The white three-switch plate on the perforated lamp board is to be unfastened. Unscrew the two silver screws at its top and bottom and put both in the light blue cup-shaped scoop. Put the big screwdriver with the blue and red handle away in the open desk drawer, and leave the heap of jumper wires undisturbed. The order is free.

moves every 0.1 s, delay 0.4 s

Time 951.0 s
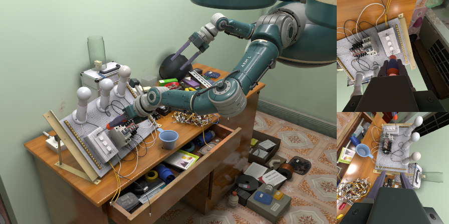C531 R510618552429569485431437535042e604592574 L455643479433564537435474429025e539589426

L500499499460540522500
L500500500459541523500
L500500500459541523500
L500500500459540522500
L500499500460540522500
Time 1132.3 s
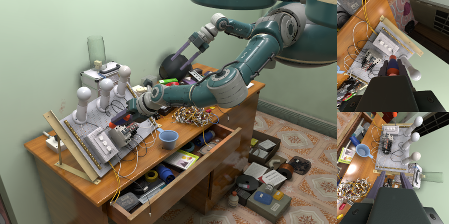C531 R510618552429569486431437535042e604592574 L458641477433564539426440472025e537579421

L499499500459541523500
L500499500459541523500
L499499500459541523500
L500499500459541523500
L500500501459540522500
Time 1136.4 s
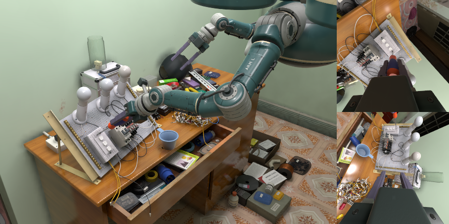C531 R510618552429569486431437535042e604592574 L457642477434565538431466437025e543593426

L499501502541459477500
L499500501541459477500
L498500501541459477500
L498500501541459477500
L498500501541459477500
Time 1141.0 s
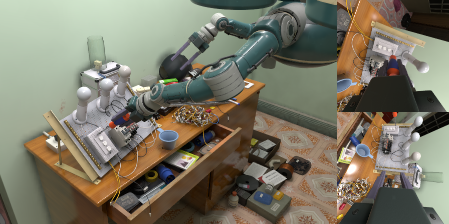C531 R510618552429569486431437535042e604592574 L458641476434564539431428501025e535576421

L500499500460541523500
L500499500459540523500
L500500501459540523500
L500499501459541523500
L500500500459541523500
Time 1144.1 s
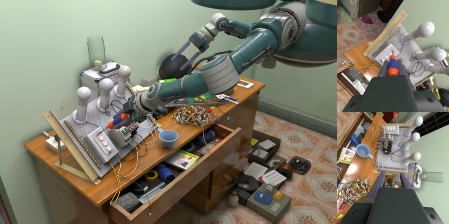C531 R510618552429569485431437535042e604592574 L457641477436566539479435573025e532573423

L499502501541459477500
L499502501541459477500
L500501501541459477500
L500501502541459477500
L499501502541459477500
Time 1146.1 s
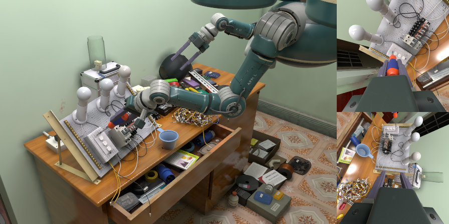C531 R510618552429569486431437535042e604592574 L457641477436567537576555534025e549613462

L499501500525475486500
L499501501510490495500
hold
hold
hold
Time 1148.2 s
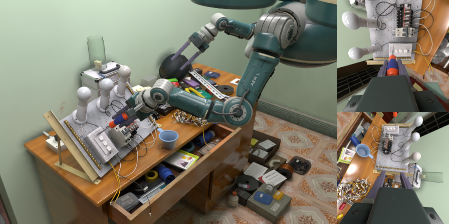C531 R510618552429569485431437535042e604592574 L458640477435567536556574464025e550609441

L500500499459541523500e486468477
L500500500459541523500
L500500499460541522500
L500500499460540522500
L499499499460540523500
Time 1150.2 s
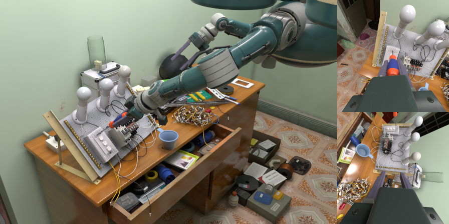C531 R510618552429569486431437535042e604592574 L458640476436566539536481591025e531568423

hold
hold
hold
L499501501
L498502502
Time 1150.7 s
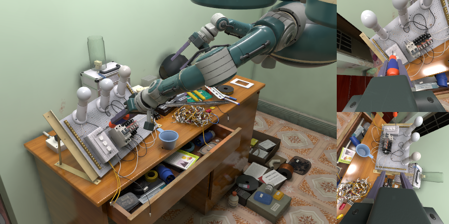C531 R510618552429569486431437535042e604592574 L457640477436567537573537558025e530568424

L498502502
L498502501
hold
L499501500
hold
hold
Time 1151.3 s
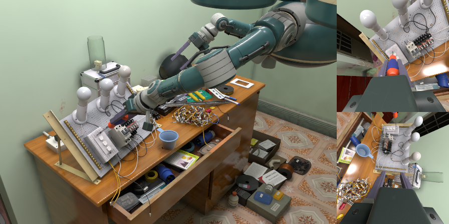C531 R510618552429569486431437535042e604592574 L457641478436567537573537558025e530569425

L499501500516484491500
L499501500532467482500
L499501500540459477500
L499501500541459477500
L499501500542458477500
L499502500541458477500
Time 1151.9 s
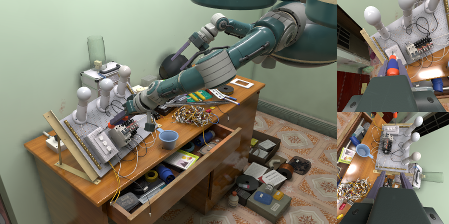C531 R510618552429569485431437535042e604592574 L457641477436567538566522572025e530570425

L499501500541459477500
L499502500541459477500
L499502500541459477500
L500502500542458477500
L500502501541458477500
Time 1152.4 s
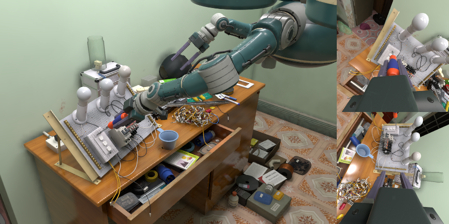C531 R510618552429569485431437535042e604592574 L457641477436566539495446584025e531572424

L500502501541459477500
L500501501542459477500
L500501501542459477500
L500501502542458477500
L500501502541458477500
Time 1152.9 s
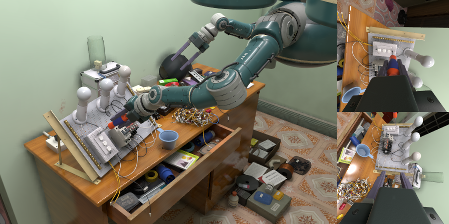C531 R510618552429569485431437535042e604592574 L457641477434565539431428502025e537582422

L499501501541459477500
L499501501542459477500
L499501501541459478500
L500501502541459477500
L499500502541459477500
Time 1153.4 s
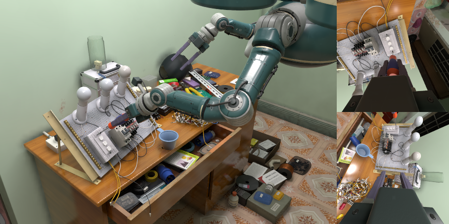C531 R510618552429569486431437535042e604592574 L457642477433565537445490417025e546599429

L499500501541459477500
L499500501540459478500
L499500501540459478500
L499500501541459477500
L498500500542459477500
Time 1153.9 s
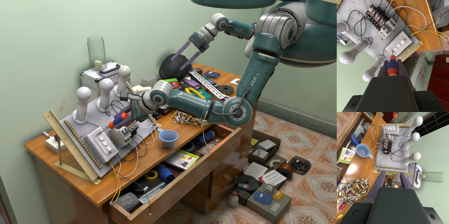C531 R510618552429569486431437535042e604592574 L457641477434566536521562425025e550610444

L499500500541460477500e494499520
L499500500541460477500e496499507
L499500500541459477500e497499500
L499500500541459477500e498499498
L499500500541459477500e497498506
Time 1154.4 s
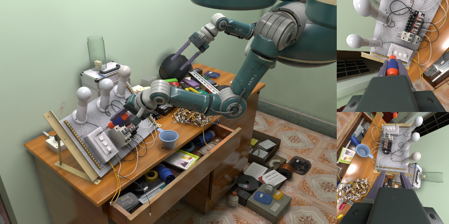C531 R510618552429569486431437535042e604592574 L457641477435567536575564515025e550613461

L499501500538462479500
L499501500525476486500
hold
hold
L499500501500500500500
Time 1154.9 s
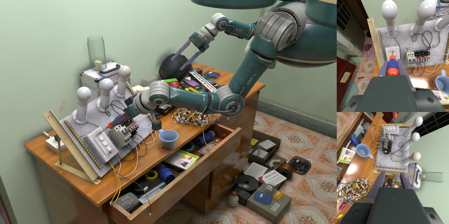C531 R510618552429569486431437535042e604592574 L457641477436567538547495588025e548613464

hold
hold
L502497499
L506495497498502501500
L508498496491508505500
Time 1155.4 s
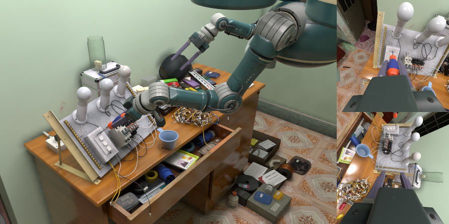C531 R510618552429569485431437535042e604592574 L457641477436567539532477592025e547612468

L508504495482517510500
L511512494472528516500
L515518492464536521500
L518524490460540523500
L519527490460541522500
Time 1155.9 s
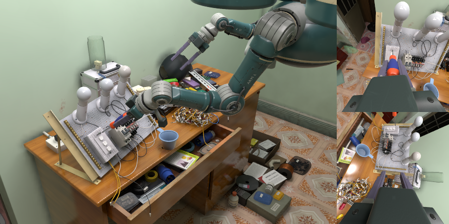C531 R510618552429569486431437535042e604592574 L459641476436567538540486591025e549613467

L516526491459541522500
L512523494459541523500
L505516498459541523500
L499509501460541523500
L497504501459542523500
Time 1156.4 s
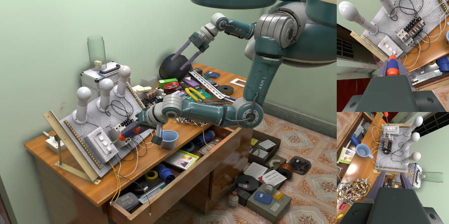C531 R510618552429569485431437535042e604592574 L467652471436567536577554534025e560615451

L499502500461539522500
L501500500475525514500
hold
hold
hold
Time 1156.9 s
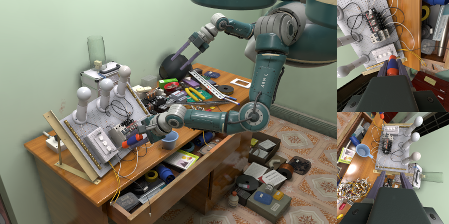C531 R510618552429569485431437535042e604592574 L468658471434566536536569437025e561610435

L499501500484516509500e492489488
L499501500467532518500
L499501499460540522500
L500501500460541523500
L500501499460541523500
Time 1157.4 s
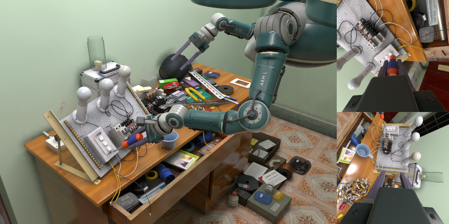C531 R510618552429569486431437535042e604592574 L469658471434566536518560422025e560607431

L500500499459541522500e488486492
L499500499459541522500e492492497
L499501500460541523500e495495499
L499500500460541523500e495496499
L499500500461539522500e494495499
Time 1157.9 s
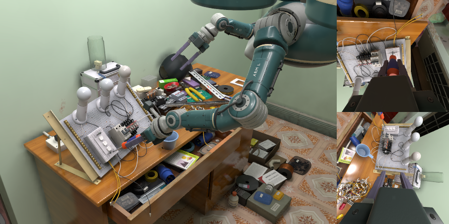C531 R510618552429569485431437535042e604592574 L468658471433564537443488419025e552597423

L499500500475525514500
hold
L500500500498501501500
L500500500
L500500500500500500500
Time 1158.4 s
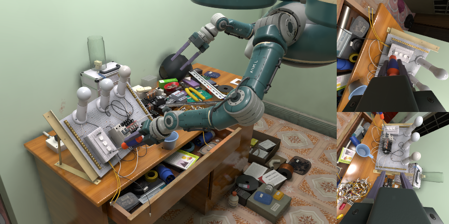C531 R510618552429569486431437535042e604592574 L468659471434564539430429499025e549593422

L499500500493508504500e499499500
L499500500480521511500
L499500500470530517500e495496499
L498499500466534519500e497498500
L499500500465534519500
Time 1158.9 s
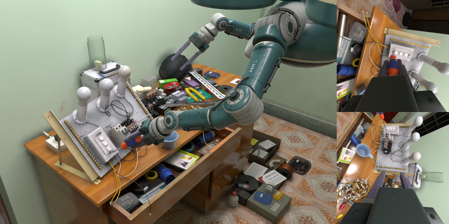C531 R510618552429569486431437535042e604592574 L468659471434564539432427506025e548593422

L499500500465535520500e496496500
L499500501465535520500e496497500
L499501501466535519500e497499501
L499500501465535519500
L499499500466534519500e496497500
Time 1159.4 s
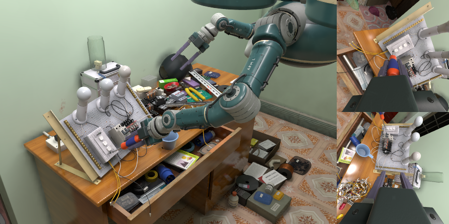C531 R510618552429569486431437535042e604592574 L467659471435566539477435572025e546591421

L499500501466534520500
L499500501466535520500
L499500501473527515500
L500500500486514508500
L500500500496504502500
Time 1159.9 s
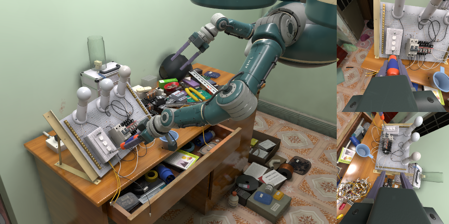C531 R510618552429569486431437535042e604592574 L467659471436567538545492589025e544589422

hold
hold
hold
L499499501
L498500501
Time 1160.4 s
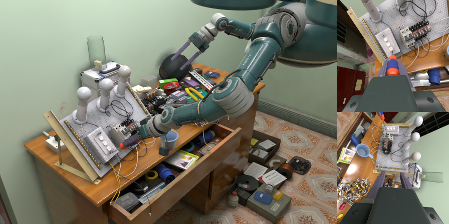C531 R510618552429569486431437535042e604592574 L466659471436567538569527567025e541587422

L497501502
L497502502
L498503502
L498502501
L498502501
hold
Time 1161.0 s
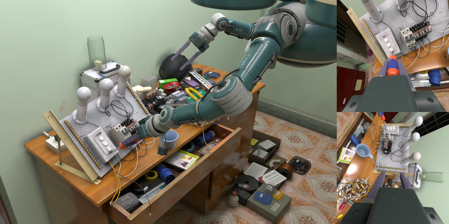C531 R510618552429569486431437535042e604592574 L466659472436567538568527568025e541587422

hold
hold
L499501501516483491500
L499501500532467482500
L499501500540460478500
L499501500541459477500
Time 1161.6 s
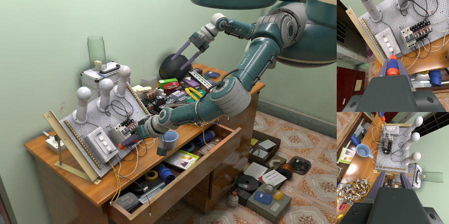C531 R510618552429569485431437535042e604592574 L465660472436567538569527568025e540588423

L499501500542458477500
L499502500542458477500
L499502500541459477500
L499501501541459477500
L500502501542458477500
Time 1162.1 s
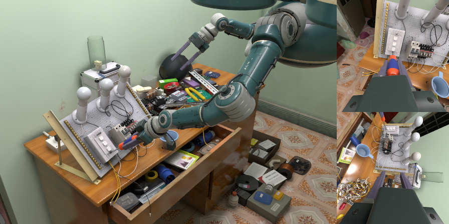C531 R510618552429569485431437535042e604592574 L465660472436567539526471592025e544592424

L500502501542458477500
L500501501541459477500e517524528
L499501502542458477500
L500501502542458477500
L500501502542458477500
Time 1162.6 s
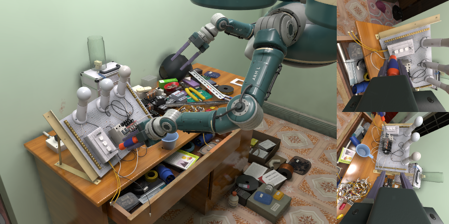C531 R510618552429569486431437535042e604592574 L465661472435565539448424539025e553603429

L499501502541459477500
L499501502541459477500
L499501502541459477500
L499501502542458477500
L499501502541458477500e496504535
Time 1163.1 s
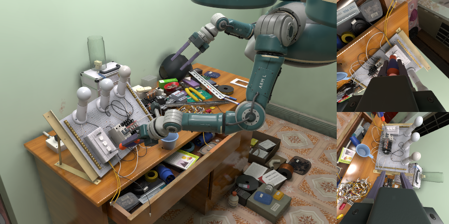C531 R510618552429569486431437535042e604592574 L466661472433564538429461441025e560613443

L499501502542458477500
L499501501542459477500
L499500501541459477500
L498500501541459477500e487493529
L499500501541459477500e490494520
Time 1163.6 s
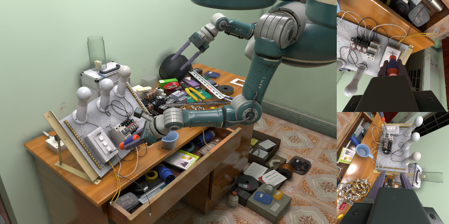C531 R510618552429569486431437535042e604592574 L466660472434566536490540409025e560617459

L499501501542458477500e495498506
L499501501542458477500e498500498
L499501500542459477500e497500496
L498501500542459476500e497499496
L498501500541459476500e497499496
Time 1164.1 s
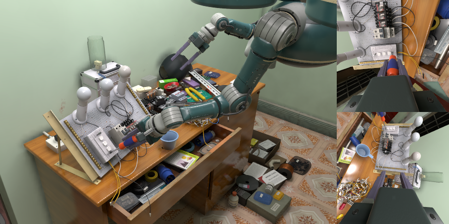C531 R510618552429569486431437535042e604592574 L465660472435567536563574477025e555615473

L499501501541459477500e498500497
L499501500541459477500e498499500
L499501500542458477500
L499501500542459476500
L499502500539461478500
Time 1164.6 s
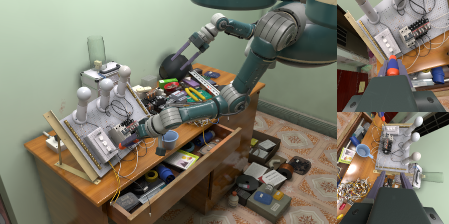C531 R510618552429569485431437535042e604592574 L465660472436567538567524570025e554615471

L499502501525475486500
hold
L499501501502498499500
hold
hold
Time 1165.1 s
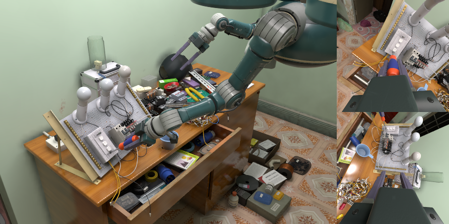C531 R510618552429569486431437535042e604592574 L465660472436566539498448585025e551612476

L502498500
L504496498498502501500
L504496498484516509500
L501498499469531518500
L500500499461539522500
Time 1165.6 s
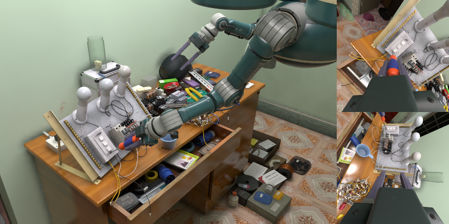C531 R510618552429569485431437535042e604592574 L465660472436566539488441580025e550612478

L500500500460540523500
L500499500459541523500
L500499501459542523500
L500499501459541523500
L500500501460541523500
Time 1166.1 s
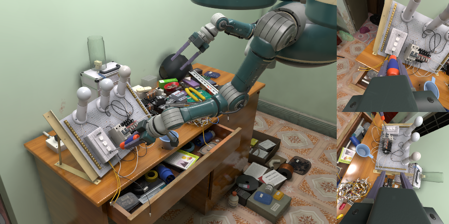C531 R510618552429569485431437535042e604592574 L466659471436567539529474592025e554614472

L501500500460541523500
L501500500460541523500
L501500500460541523500
L500500500460540523500
L500500500460541523500
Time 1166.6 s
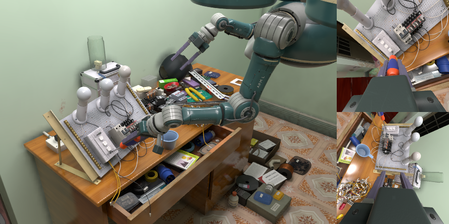C531 R510618552429569485431437535042e604592574 L466659472436568537577552538025e559616459

L501500500460541523500
L501500499460541523500
L501500500460541523500
L500500500460540523500
L500501499460540523500
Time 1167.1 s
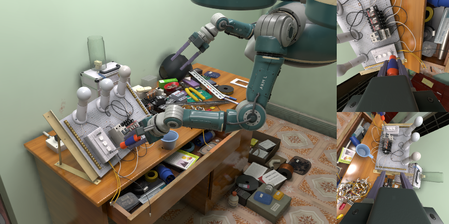C531 R510618552429569485431437535042e604592574 L467659472434567536539570441025e561613444

L500500499459541523500
L500500499459541522500
L499500500460540522500
L499500499460540522500
L500499499460540522500e488485493
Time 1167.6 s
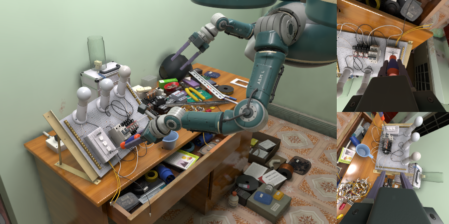C531 R510618552429569485431437535042e604592574 L467659472433564537460509409025e556605430

L500499499460541522500e492490496
L500500500460541522500e495494498
L498499499459541523500e494494499
L499499500459541523500e495495499
L499499500460541523500e495494499
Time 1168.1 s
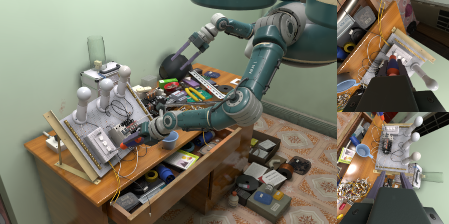C531 R510618552429569485431437535042e604592574 L467659471434564538426437478025e548594423

L500499501460541523500e496495499
L499499500459541523500e496496500
L500499500459541523500e498497499
L500499500459541523500
L500499501459541523500
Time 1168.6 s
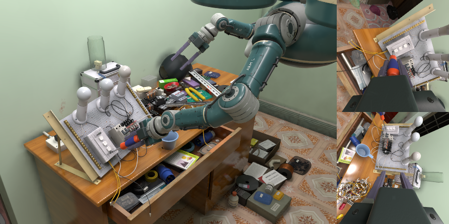C531 R510618552429569486431437535042e604592574 L467659471436566540475433570025e545591422

L499499501461538522500
L498501501476524514500
L498502501
hold
hold
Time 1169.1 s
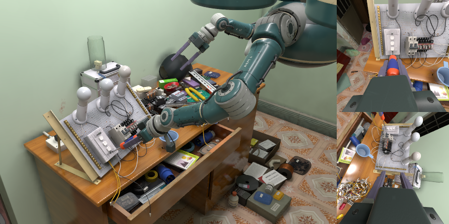C531 R510618552429569486431437535042e604592574 L466659471436567538554503584025e542588422

L500500500500500500500
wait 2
L499501501
L498502502
L498502502
hold
